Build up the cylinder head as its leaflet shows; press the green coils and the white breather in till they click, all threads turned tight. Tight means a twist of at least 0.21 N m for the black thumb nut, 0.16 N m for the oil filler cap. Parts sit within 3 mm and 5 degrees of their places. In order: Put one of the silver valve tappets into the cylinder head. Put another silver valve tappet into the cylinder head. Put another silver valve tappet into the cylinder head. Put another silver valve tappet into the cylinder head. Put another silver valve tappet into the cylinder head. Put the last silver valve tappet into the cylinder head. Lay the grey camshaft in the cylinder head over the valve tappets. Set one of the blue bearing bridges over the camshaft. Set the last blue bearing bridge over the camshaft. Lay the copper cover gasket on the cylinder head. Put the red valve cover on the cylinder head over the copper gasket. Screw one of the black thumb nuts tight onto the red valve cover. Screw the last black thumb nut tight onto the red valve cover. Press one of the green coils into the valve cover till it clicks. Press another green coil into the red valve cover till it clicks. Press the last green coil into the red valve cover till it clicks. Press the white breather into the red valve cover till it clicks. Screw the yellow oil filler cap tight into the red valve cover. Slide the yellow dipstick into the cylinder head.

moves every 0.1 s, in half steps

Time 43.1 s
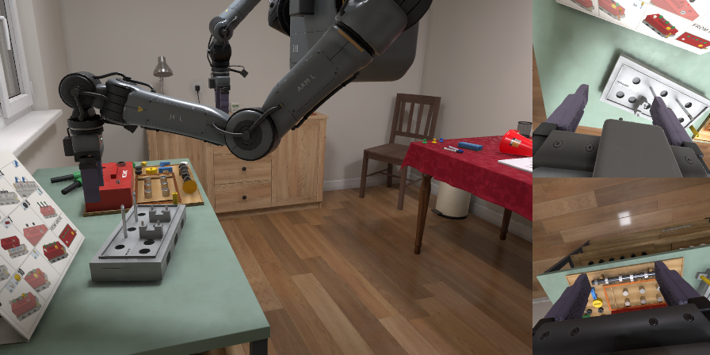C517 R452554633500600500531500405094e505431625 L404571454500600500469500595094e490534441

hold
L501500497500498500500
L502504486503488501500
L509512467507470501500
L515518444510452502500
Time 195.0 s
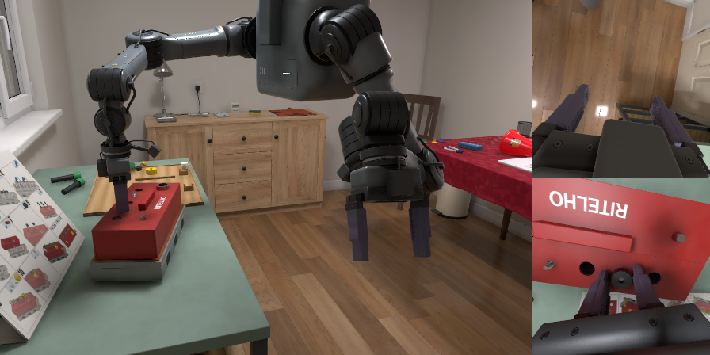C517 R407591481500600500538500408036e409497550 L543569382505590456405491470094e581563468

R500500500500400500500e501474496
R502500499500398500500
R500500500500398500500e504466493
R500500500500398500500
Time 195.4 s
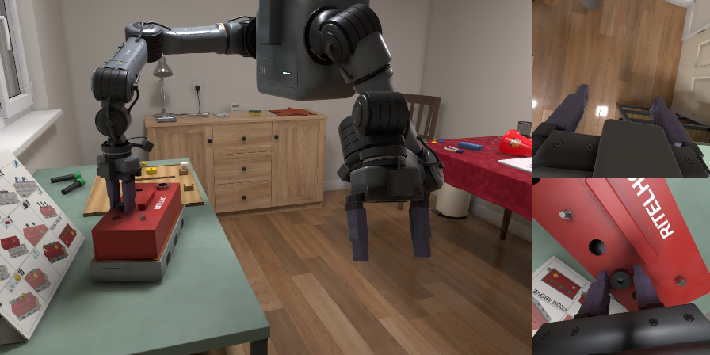C517 R407591481500600500595500468036e409491548 L543569382505590456405491470094e581562469

R499498498500398500500
R500500500500400500500
R500500500500400500500e508472490
R500500500500398500500
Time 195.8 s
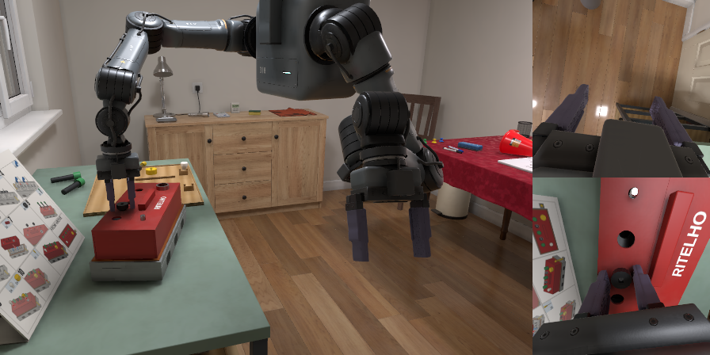C517 R407591481500600500590500544036e410485546 L543569382505590456405491470094e581562469

R500500500500398500500
R500500500500398500500
R500500500500398500500
R500500500500398500500e503490497
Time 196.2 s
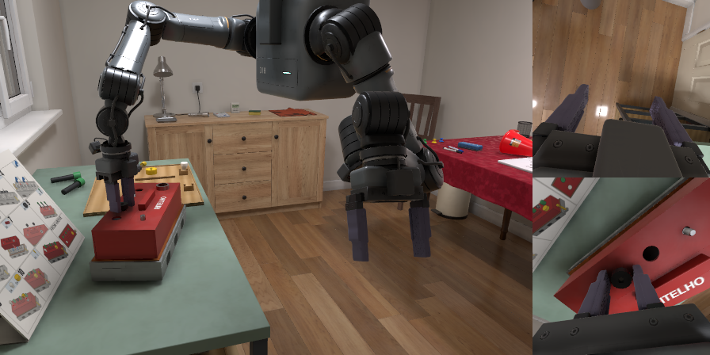C517 R407591481500600500532500595036e412479544 L543569382505590456405491470094e581562469

R500500500500400500500e500500500
R500500500500398500500e500500500
R500500500500398500500e500500500
R500500500500398500500e499502502
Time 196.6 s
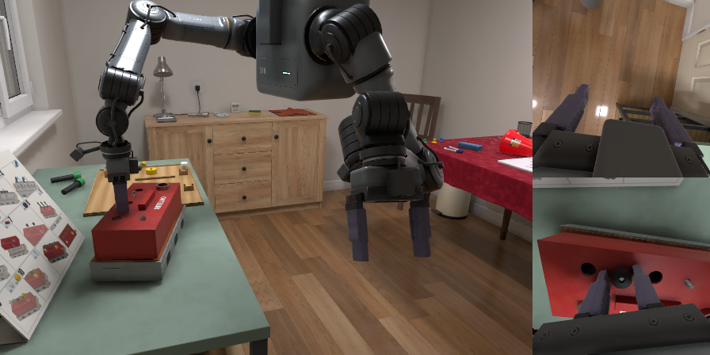C517 R407591481500600500465500594036e412479543 L543569382505589456405491470094e581563468

R500500500500398500500e499498502
R500500500500398500500e501500498
R500500500500398500500e500500500
R500500500500398500500e497506503
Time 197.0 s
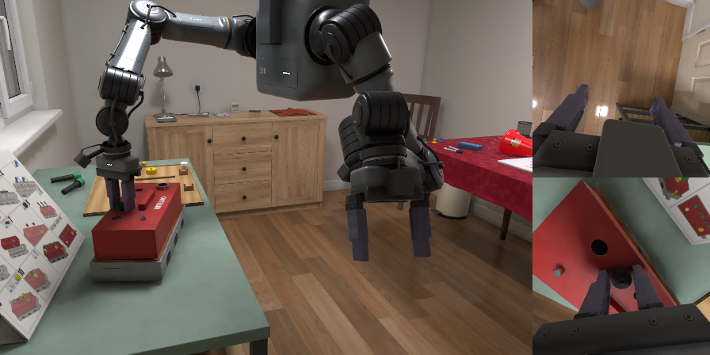C517 R407591481500600500405500532036e412479543 L543569382505590456405491470094e581563468

R500500500500398500500
R498500501500398500500e503494497
R500500500500398500500e499502502
R500498500500400500500e499500502
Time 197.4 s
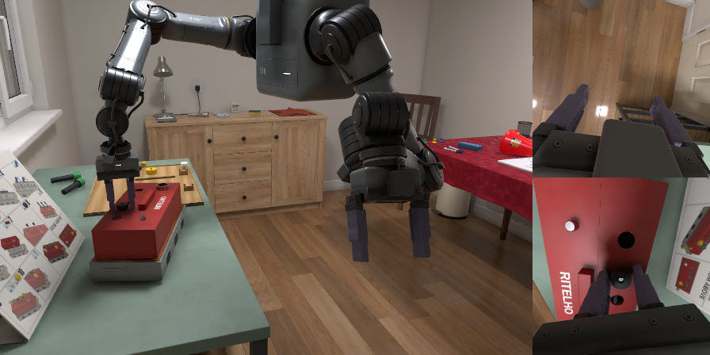C517 R407591481500600500410500455036e413479543 L543569382505590456405491470094e581563468

R500500500500400500500e500498500
R500502500500404500500e497506503
R500500500500440500500
hold
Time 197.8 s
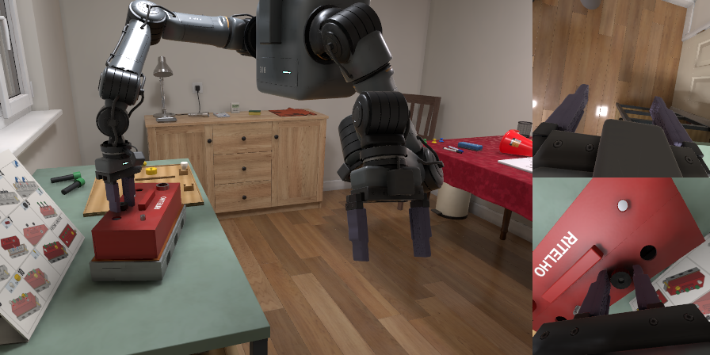C517 R407591481500600500453500412036e412479543 L543569382506589456405491470094e581562469

hold
R500500500500500500488
hold
hold
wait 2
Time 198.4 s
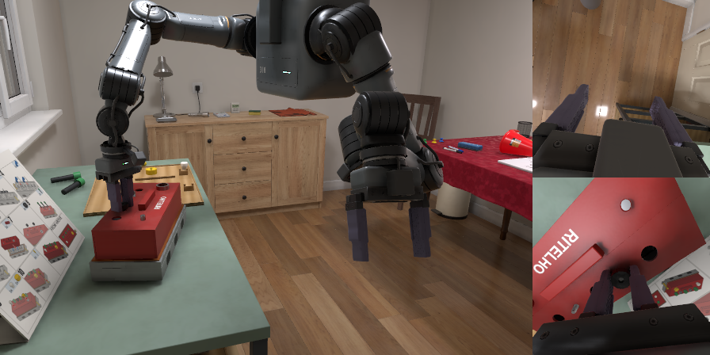C517 R407591481500600500456500410026e412479543 L543569382505590456405491470094e581562469

hold
R500500500500508500500
R500500500500544500497
R502500499500582500500
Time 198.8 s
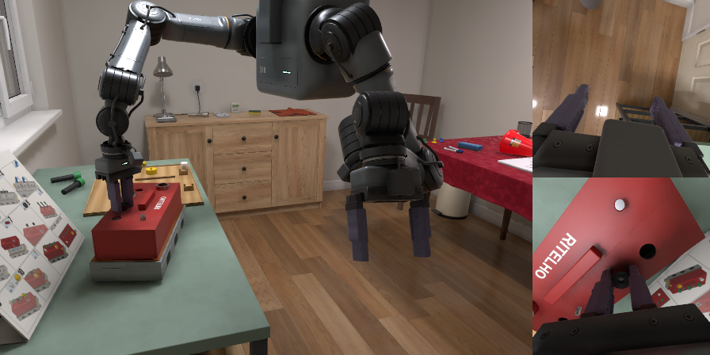C517 R407591481500600500443500418026e412481544 L543569382505590456405491470094e581562469

R502500499500598500500
R502500499500600500500
R500500500499602498500
R500500500499602498500
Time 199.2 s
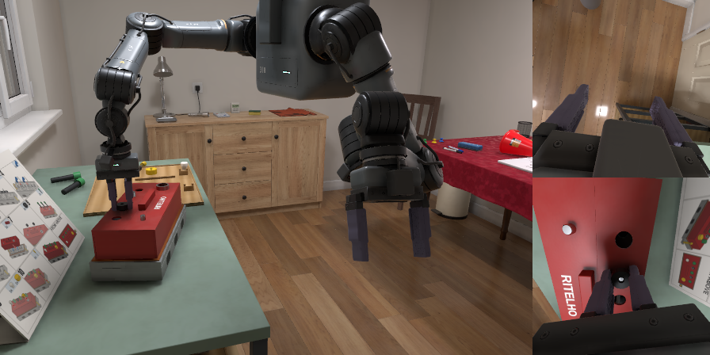C517 R407591481500600500402500481026e410487547 L543569382505590456405491470094e581562469

R500500500500600500500
R500500500500602500500
R500500500500602500500
R500500500500600500500e499508502
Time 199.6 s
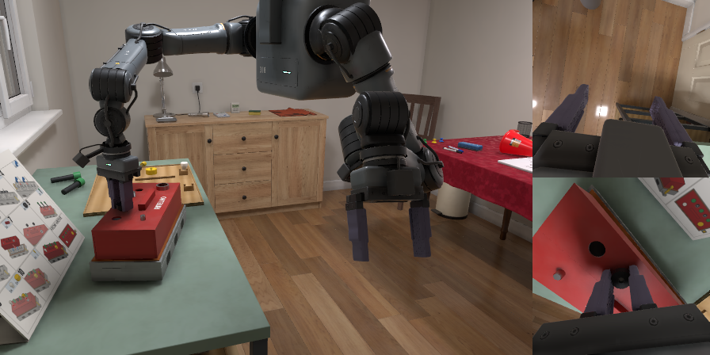C517 R407591481500600500417500555026e409494549 L543569382505590456405491470094e581562469

R500500500500602500500e500494500
R500500500500602500500e499498498
R500500500500602500500e500496500
R500500500500602500500e499502504
